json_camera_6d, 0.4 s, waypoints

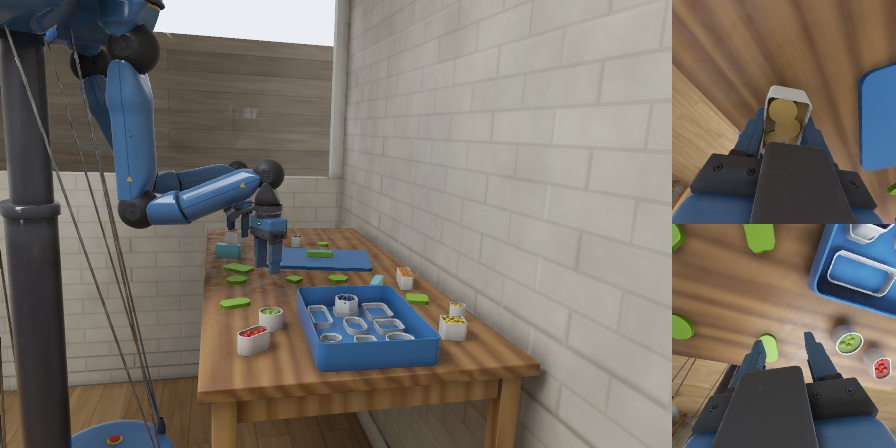R -168 102 1220, -4 98 19, 60 17 -78, 56. L -354 32 1799, -3 98 18, 88 12 -46, 51. Base. Camera 434, 4 -98 -18
{"right": {"position": [-0.168, 0.102, 1.220], "rotation": [0.796, -0.084, 0.600, 0.605, 0.170, -0.778], "gripper": 0.056}, "left": {"position": [-0.354, 0.032, 1.799], "rotation": [0.475, -0.144, 0.868, 0.879, 0.116, -0.462], "gripper": 0.051}, "base": [0.000, 0.000, 0.000]}

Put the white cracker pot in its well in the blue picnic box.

{"right": {"position": [-0.168, 0.102, 1.220], "rotation": [0.796, -0.084, 0.600, 0.605, 0.170, -0.778], "gripper": 0.056}, "left": {"position": [-0.350, -0.008, 1.798], "rotation": [0.696, -0.102, 0.711, 0.717, 0.153, -0.680], "gripper": 0.041}, "base": [0.000, 0.000, 0.000]}
